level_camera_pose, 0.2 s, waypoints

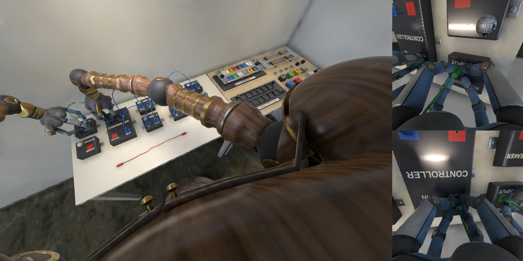R -557 698 475, -12 99 -6, -95 -9 31, 11, tips 0 -14 178, 16 -1 180, 0 16 179, -14 -1 178. L -691 693 405, 35 92 19, -21 28 -94, 31, tips 0 25 179, 25 0 179, 0 -25 179, -25 0 179. Base. Camera 758, 0 88 47, 100 0 0
R361674369488599494405491531011t500500500i500500500m500500500r500500500 L327673351535592519479528406031t500500500i500500500m500500500r500500500 B500500500

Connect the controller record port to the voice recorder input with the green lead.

R361675369488599494405491531014t500498499i501500499m500502499r498500499 L327674351536591519479528406039t500507503m499501501r499499500
